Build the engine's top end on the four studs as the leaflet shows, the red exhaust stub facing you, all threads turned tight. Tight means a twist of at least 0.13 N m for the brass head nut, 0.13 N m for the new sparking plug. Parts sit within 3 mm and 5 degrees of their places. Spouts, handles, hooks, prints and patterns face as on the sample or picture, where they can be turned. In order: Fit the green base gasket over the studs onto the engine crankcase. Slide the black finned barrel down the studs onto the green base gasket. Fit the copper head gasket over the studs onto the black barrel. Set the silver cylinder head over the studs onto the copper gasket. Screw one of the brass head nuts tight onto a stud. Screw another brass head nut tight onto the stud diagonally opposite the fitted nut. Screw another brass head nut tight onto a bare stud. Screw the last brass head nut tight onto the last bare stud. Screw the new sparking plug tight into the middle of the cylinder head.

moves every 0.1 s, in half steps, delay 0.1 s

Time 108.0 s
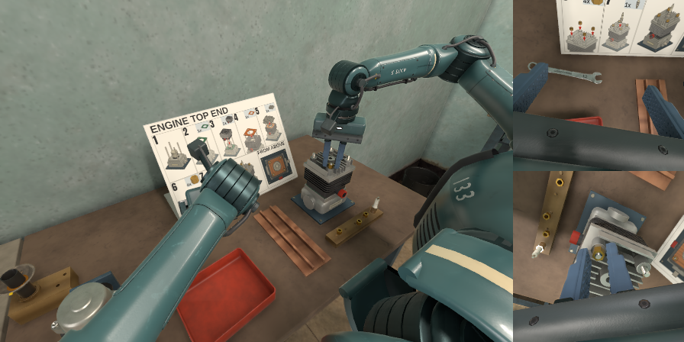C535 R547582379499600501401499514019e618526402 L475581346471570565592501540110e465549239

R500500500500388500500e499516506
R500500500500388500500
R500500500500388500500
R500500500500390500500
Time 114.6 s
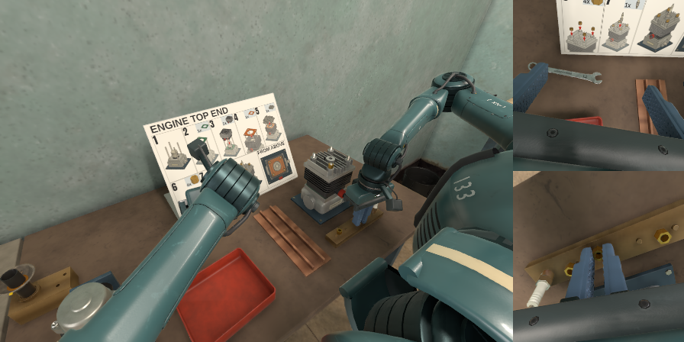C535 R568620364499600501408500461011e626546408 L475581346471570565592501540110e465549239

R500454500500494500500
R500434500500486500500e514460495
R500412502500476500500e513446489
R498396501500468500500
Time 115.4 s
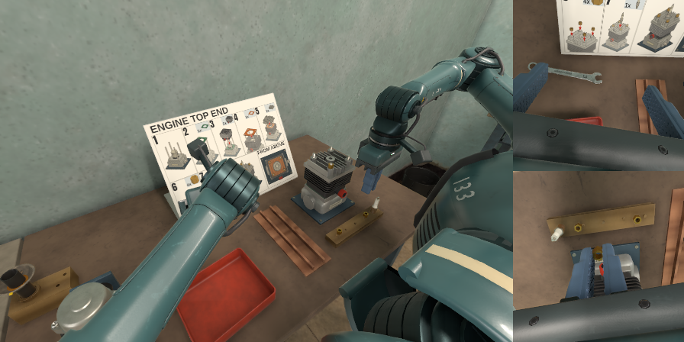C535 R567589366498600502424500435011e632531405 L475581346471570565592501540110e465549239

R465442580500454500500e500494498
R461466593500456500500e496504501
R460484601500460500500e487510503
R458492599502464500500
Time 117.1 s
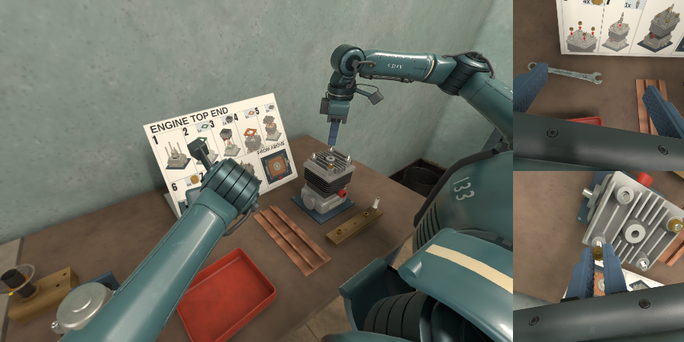C535 R552579402499600501471501404011e627535406 L475581346471570565592501540110e465549239

R500510500
R500506500
hold
R500500500
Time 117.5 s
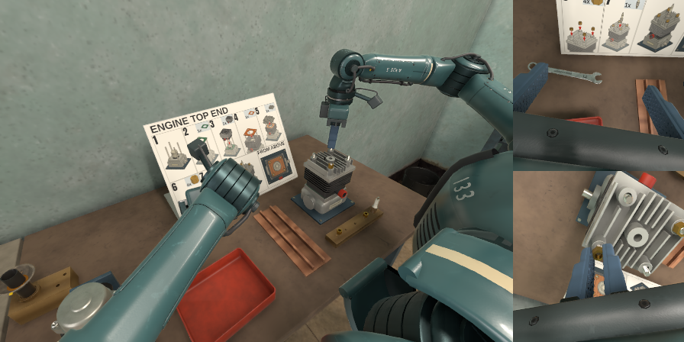C535 R552580402499600501471501404011e627536406 L475581346471570565592501540110e465549239

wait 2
R500502500
R500506500500508500500
R500506500500546500500
R500502500500586500500
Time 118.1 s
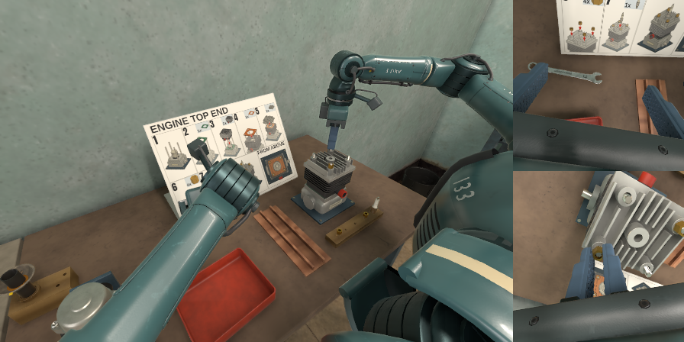C535 R552581402499600501459501409011e627536406 L475581346471570565592501540110e465549239

R500500500500606500500e499482496
R500500500500610500500
R500500500500610500500
R500500500500610500500
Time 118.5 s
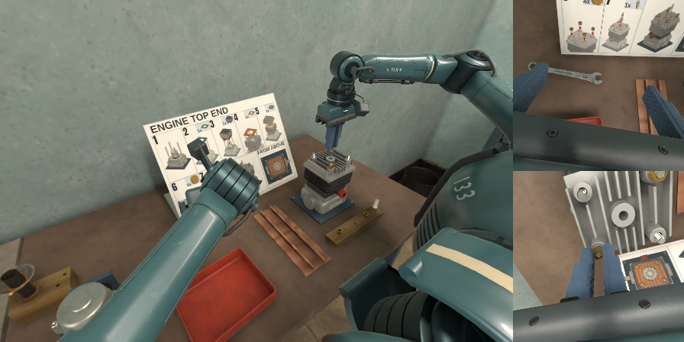C535 R552581402499600501407500464011e627533406 L475581346471570565592501540110e465549239

R500500500500612500500e501482494
R500500500500612500500
R500500500500610500500
R500500500500610500500
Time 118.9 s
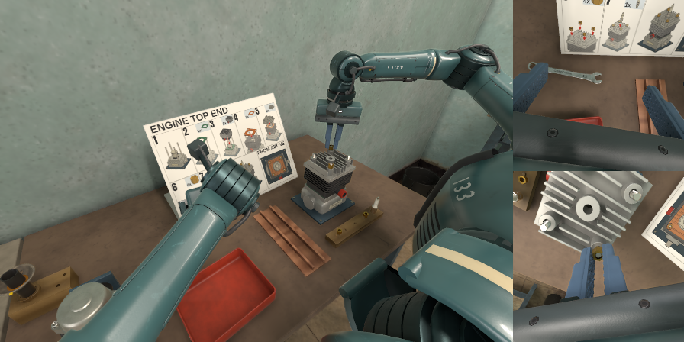C535 R552581402499600501406499533011e627530405 L475581346471570565592501540110e465549239

R500500500500612500500
R500500500500612500500e500482494
R500500500500610500500
R500500500500610500500
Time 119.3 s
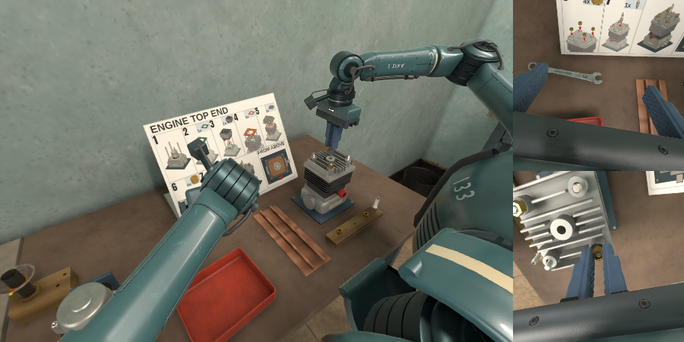C535 R552581402499600501459499591011e627528404 L475581346471570565592501540110e465549239

R500500500500612500500e498478491
R500500500500612500500
R500500500500610500500
R500500500500610500500
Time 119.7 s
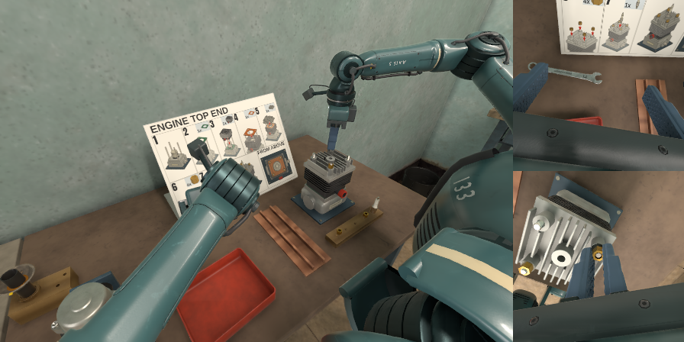C535 R552581402499600501546500589011e627523402 L475581346471570565592501540110e465549239

R500500500500612500500e497478489
R500500500500612500500
R500500500500612500500
R500500500500610500500
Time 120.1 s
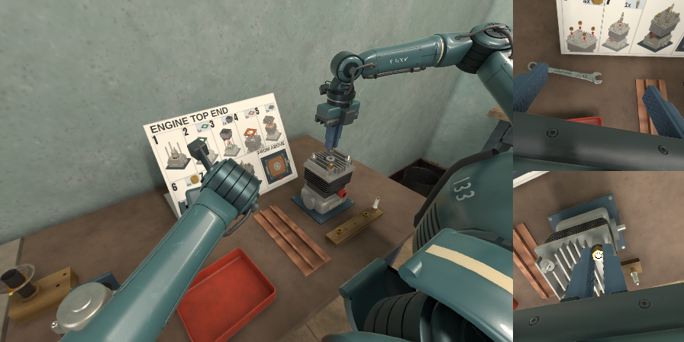C535 R552581402499600501596501529011e627518400 L475581346471570565592501540110e465549239

R500500500500610500500e494474484
R500500500500612500500
R500500500500612500500
R500500500500610500500
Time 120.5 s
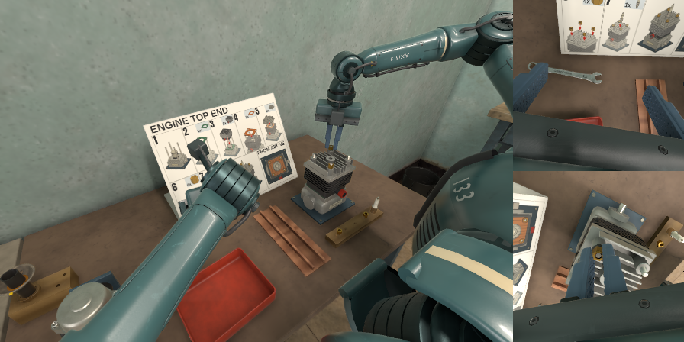C535 R552582402499600501587501451011e626513397 L475581346471570565592501540110e465550239

R500500502500610500500
R500500502500604500500
R500500502500568500500e491480485
hold
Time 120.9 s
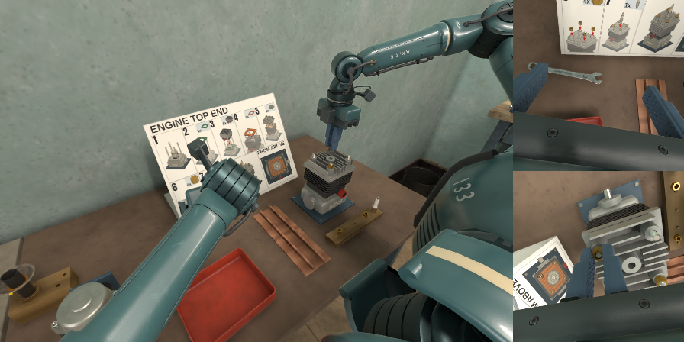C535 R552582402499600501537501407011e625509393 L475581346471570565592501540110e465550239

R500500502500504500500
hold
R500500502500500500510
R500500502500498500508
R500500500500488500500
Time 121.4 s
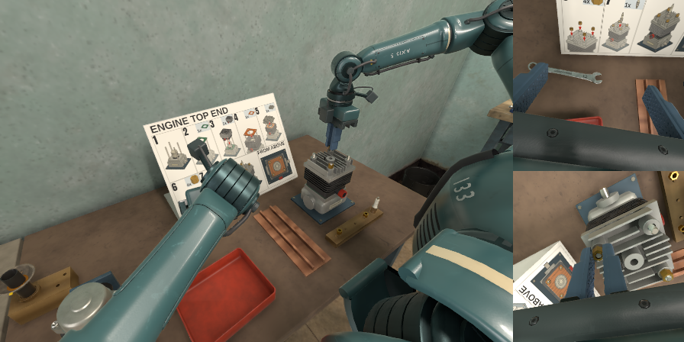C535 R552582402499600501534501406018e625508393 L475581346471570565592501540110e465550239

R499500498500452500500
R500502498500412500500
R500502502500392500500
R500500502500388500500
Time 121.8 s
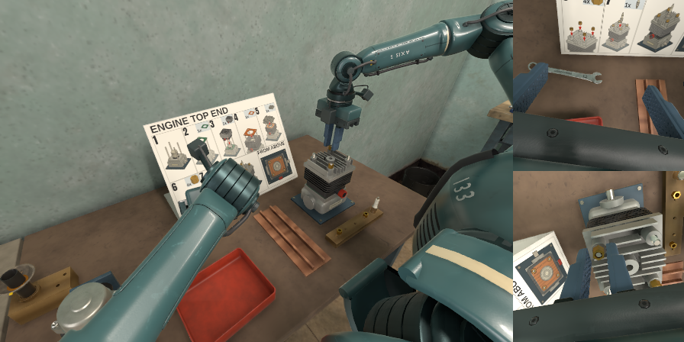C535 R552582402499600501571501429019e626512396 L475581346471570565592501540110e465550239

R500500500500390500500
R500500498500390500500e505520514
R500500500500388500500
R500500500500388500500
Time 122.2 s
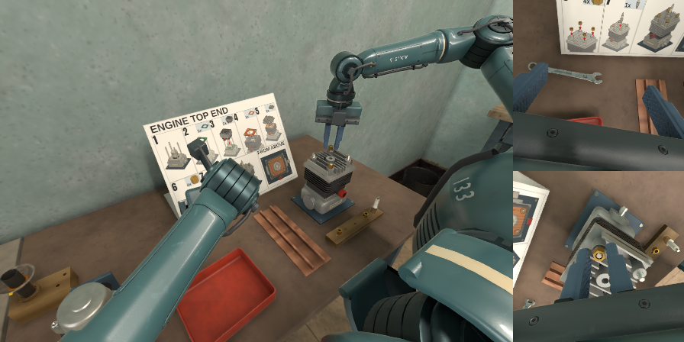C535 R552582402499600501600501501019e627517399 L475581346471570565592501540110e465549239

R500500500500390500500
R500500500500390500500e502518509
R500500500500388500500
R500500500500388500500
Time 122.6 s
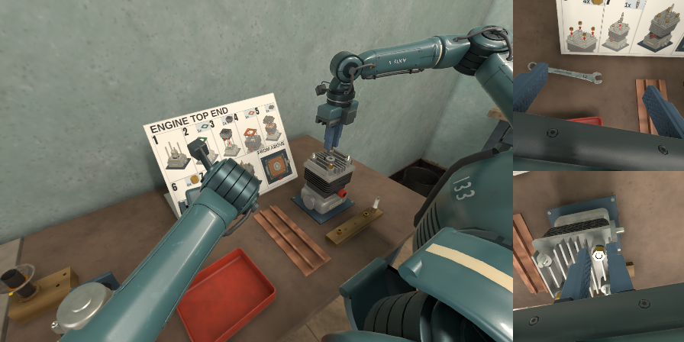C535 R552582402499600501575500566019e627521401 L475581346471570565592501540110e465549239

R500502500500388500500
R500502500500388500500e500516506
R502500500500390500500
R500498500500390500500
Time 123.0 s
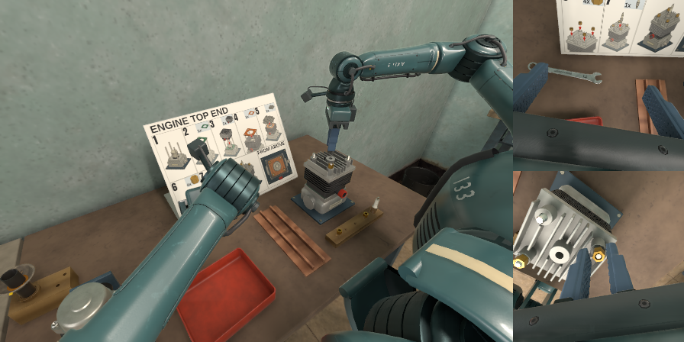C535 R552582402500600501494499600019e627526403 L475581346471570565592501540110e465549239

R500500500500388500500
R500500500500388500500e499514506
R500502500500388500500
R500500500500388500500
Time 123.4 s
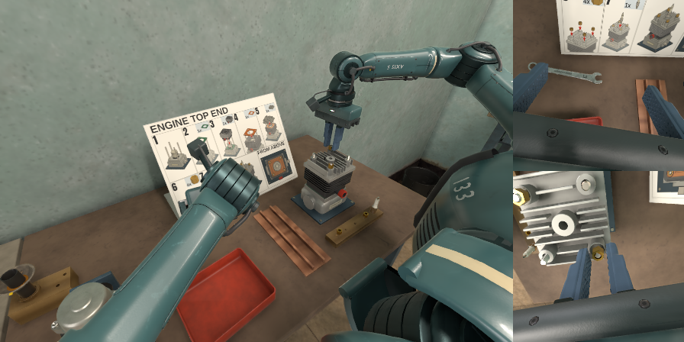C535 R552582402500600501431499572019e627529404 L475581346471570565592501540110e465549239

R500502500500390500500
R500500500500390500500e500510502
R500500500500388500500
R500498500500388500500
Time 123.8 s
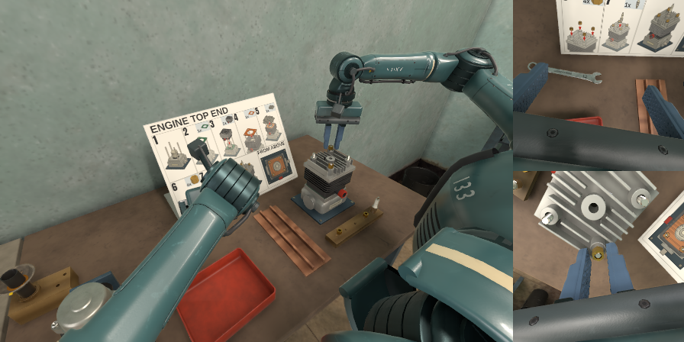C535 R552582402499600502400499491019e627532405 L475581346471570565592501540110e465550239

R500500500500388500500
R500502500500396498489e495510503
R500500500500436498500
R500500500500486500500
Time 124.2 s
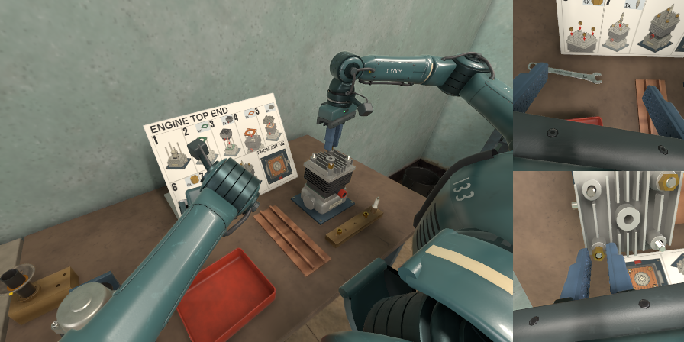C535 R552582402500600502434501425012e627535406 L475581346471570565592501540110e465549239

R500500500500544500500
R500500500500586500500
R500500500500606500496e501484496
R500500500500612500500
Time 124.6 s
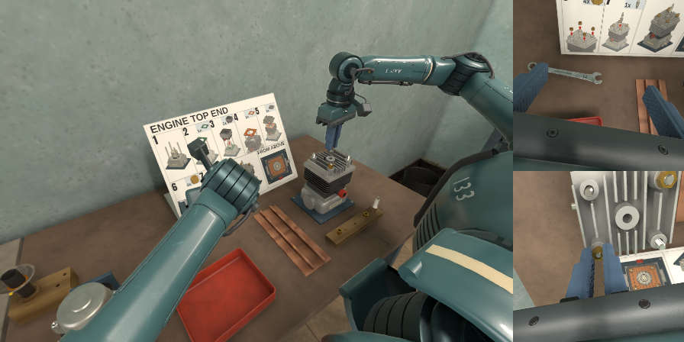C535 R552582402500600501411500454011e627533406 L475581346471570565592501540110e465549239

R500500500500612500500
R500500500500612500500
R500500500500610500500e501482494
R500500500500610500500
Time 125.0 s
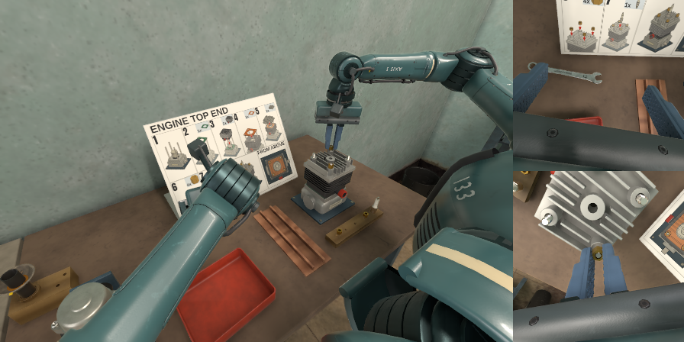C535 R552582402500600501406499533011e627530405 L475581346471570565592501540110e465549239

R500500500500612500500
R498500500500612500500
R498500500502612500500e500480492
R498500500502612500500
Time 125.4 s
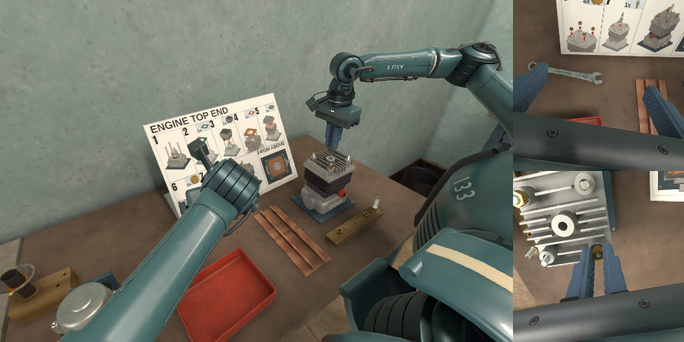C535 R552582402500600501458499591011e627527404 L475581346471570565592501540110e465549239

R498500500500610500500
R498500500500610500500
R498500500500612500500e498478491
R498500501500612500500
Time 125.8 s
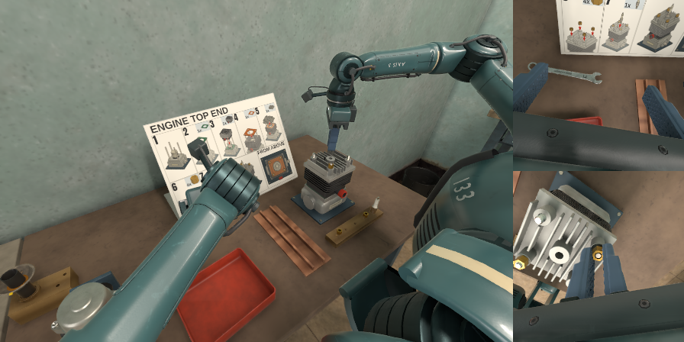C535 R552582402500600501536499593011e627523402 L475581346471570565592501540110e465549239

R498500501500612500500
R498500501500612500500
R500500502502612500500e497474487
R500500502502610500500
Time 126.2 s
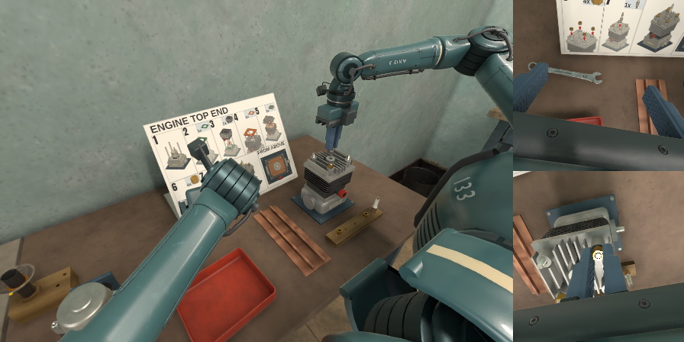C535 R552582402500600501588500547011e627520401 L475581346471570565592501540110e465549239

R500500502500610500500
R500500502500612500500
R500500502500612500500e492472482
R500500502500612500500
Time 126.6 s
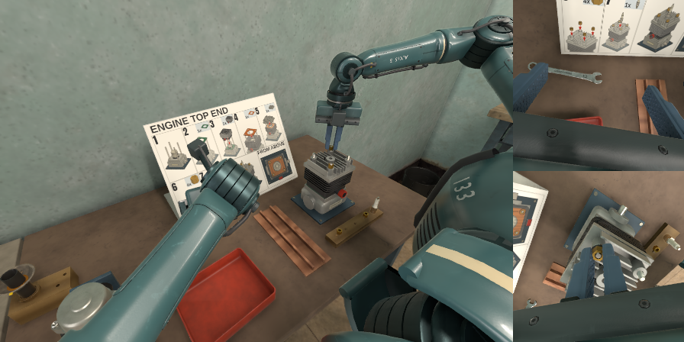C535 R552582402499600501595501469011e627516398 L475581346471570565592501540110e465549239

R500500502500612498500
R500500502500604498500
R500500502500566500500
R500500502502526500500
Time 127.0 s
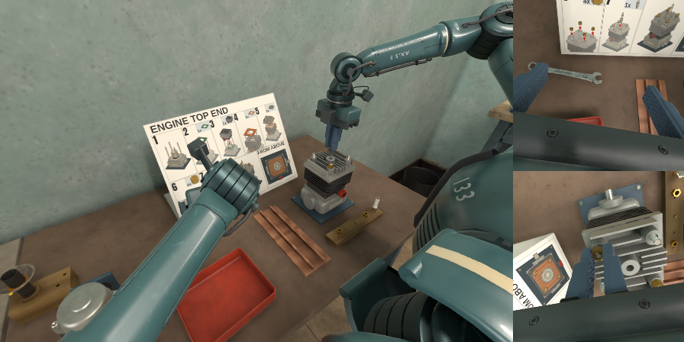C535 R552582402499600501539501408011e625509394 L475581346471570565592501540110e465550239

hold
hold
R500500502500496500510
R500500502500488500508
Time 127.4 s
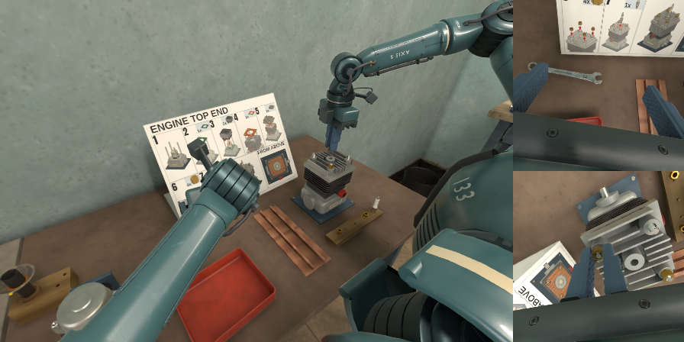C535 R552582402499600501535501406011e625509394 L475581346471570565592501540110e465550239

R500500502500452500500
R500500498500414500500
R500500498500394500500
R500500500500388500500
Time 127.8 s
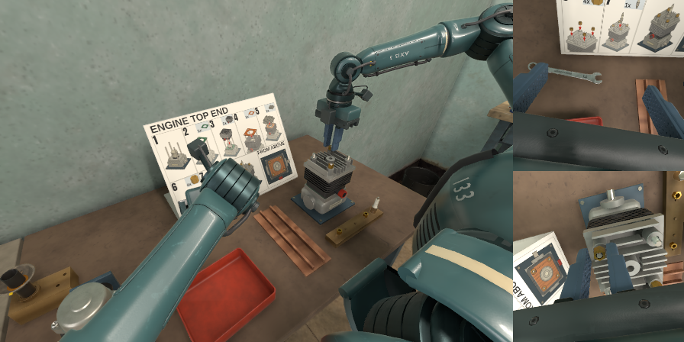C535 R552582402499600501570501429019e626513397 L475581346471570565592501540110e465550239

R500500500500388500500e505520514
R500500500500388500500
R500500498500388500500
R500500500500390500500
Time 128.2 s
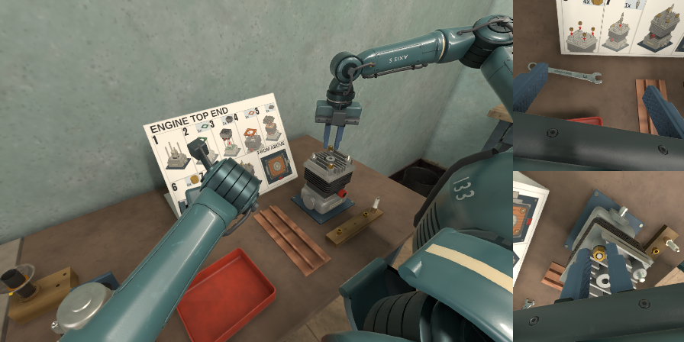C535 R552582402500600501600500502019e627518400 L475581346471570565592501540110e465549239

R500500500500390500500
R500500500500388500500e502518509
R502500500500388500500
R500500500500388500500
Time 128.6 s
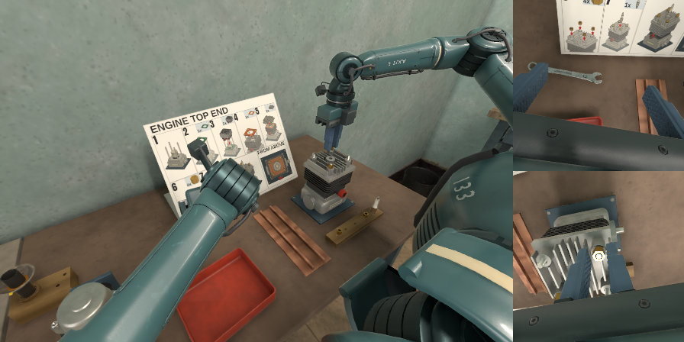C535 R552582402500600501575499566019e627521401 L475581346471570565592501540110e465549239

R500500500500390500500
R500500500500390500500e500514506
R500500500500388500500
R500500500500388500500
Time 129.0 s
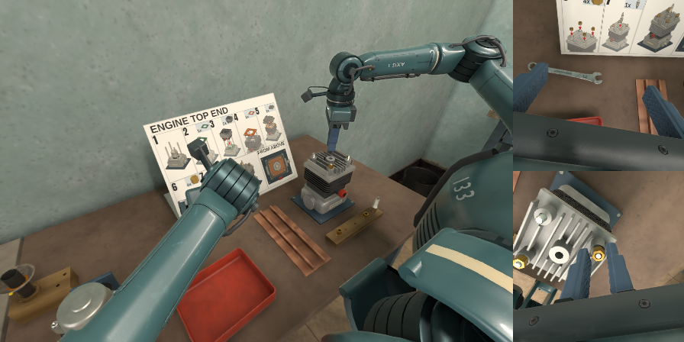C535 R552582402500600501505499600019e627525403 L475581346471570565592501540110e465549239

R500500500498388500500
R500500500498390500500e499514504
R500500500500390500500
R500500500500388500500
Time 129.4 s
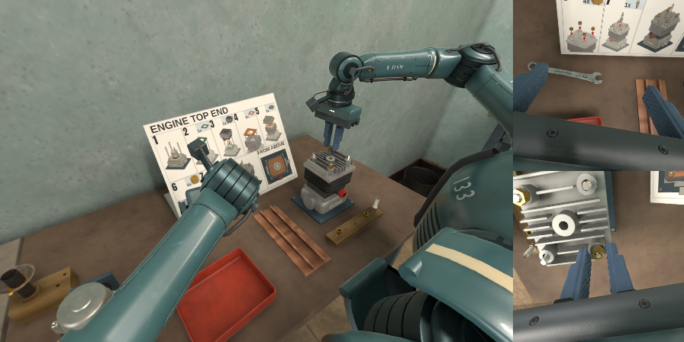C535 R552582402500600501424499565019e627530405 L475581346471570565592501540110e465550239

R500500500500388500500
R500500500500388500500e499510504
R500500500500388500500
R500500500500390500500
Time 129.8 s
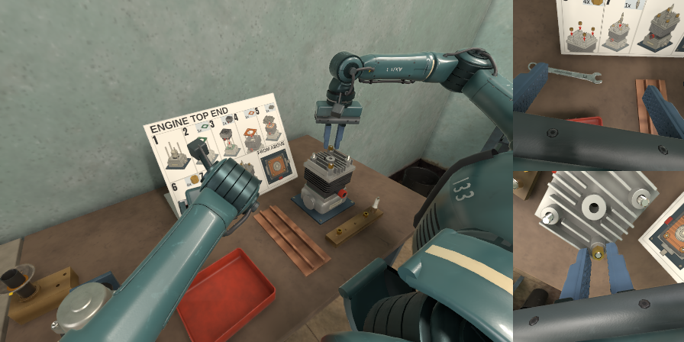C535 R552582402500600502400500490019e627533406 L475581346471570565592501540110e465549239

R500500500500390500500
R500500500500396500489e500508502
R500500500500434500500
R500500500500484500500
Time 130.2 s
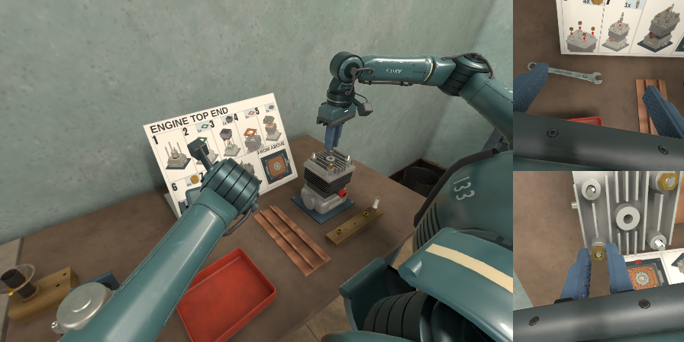C535 R552582402499600502434501425012e627535406 L475581346471570565592501540110e465549239

R500500500500544500500
R500500500500588500500
R500500500500608500496
R500500500500610500500e501486496
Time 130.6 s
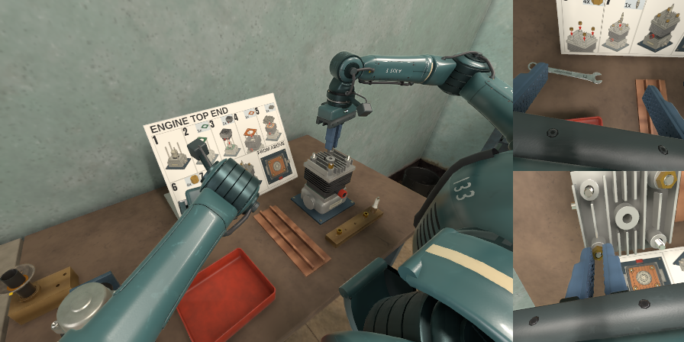C535 R552582402499600502411500455011e627534406 L475581346471570565592501540110e465549239

R500500500500610500500
R500500500500612500500
R500500500500612500500e500482494
R500500500500612500500
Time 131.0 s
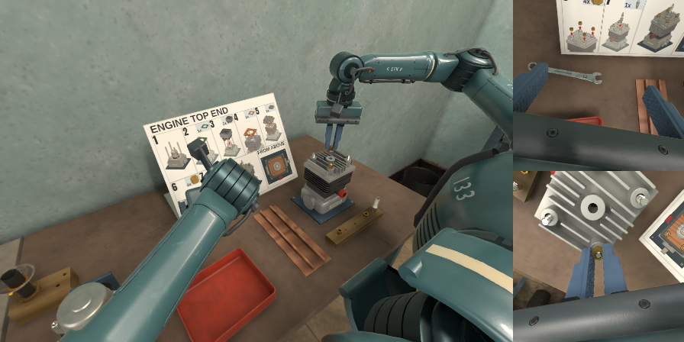C535 R552582402500600501403499523011e627532405 L475581346471570565592501540110e465549239

R500500500500612500500
R500500500500610500500
R500500500500610500500e500480494
R500500500500612500500
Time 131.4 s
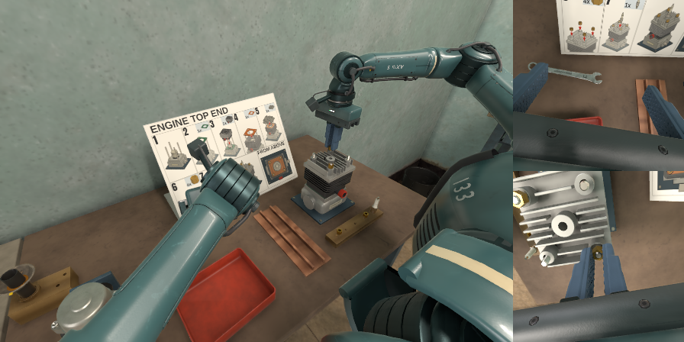C535 R552582402500600501449499586011e627528404 L475581346471570565592501540110e465550239

R498500500500612500500
R498500500500612500500
R498500500500612500500e499478489
R500500500500612500500
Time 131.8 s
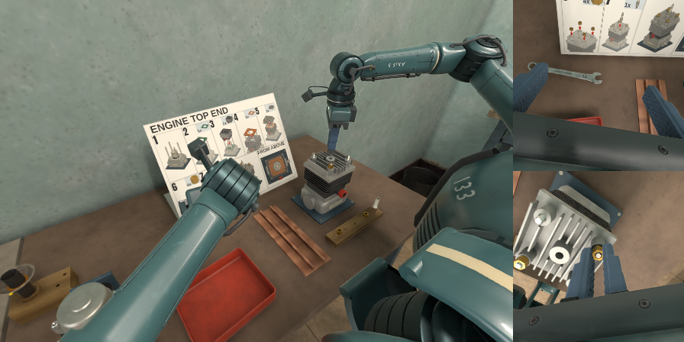C535 R552582402499600501527499596011e627525403 L475581346471570565592501540110e465549239

R500500502500610500500
R500500502500610500500
R500500502500612500500
R500500502500612500500e495474486
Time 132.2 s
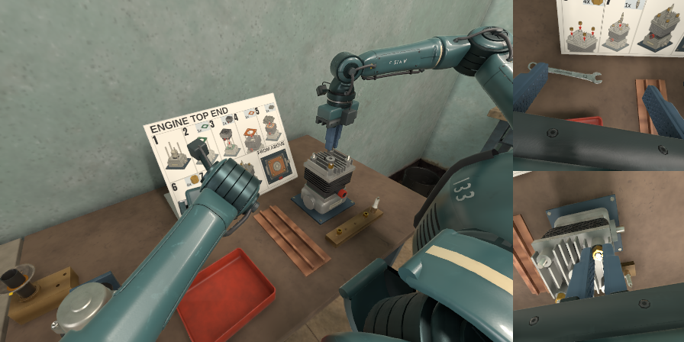C535 R552582402499600501588500548011e627520401 L475581346471570565592501540110e465550239

R500500502500612500500
R500500502500612500500
R500500502500612498500
R500500502500610498500
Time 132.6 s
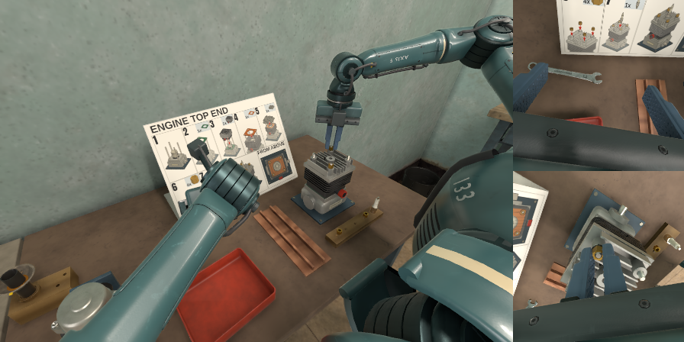C535 R552582402499600501595501469011e627516398 L475581346471570565592501540110e465550239

R500500502500610500500
R500500502500604500500e493470480
R500500502500568500500
hold
